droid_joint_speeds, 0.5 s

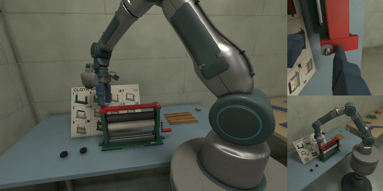R joints -56 30 94 12 61 -31, 298 482 233, -21 3 -98, -97 16 21, 54. Torso joints 197. Base. Camera -294 220 481, 94 8 -33, 8 -100 -2

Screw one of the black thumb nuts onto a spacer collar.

[-0.33, 0.25, -0.28, -0.22, 0.03, -0.72, 0.39, 0.000, 0.000, 0.000, 0.000]
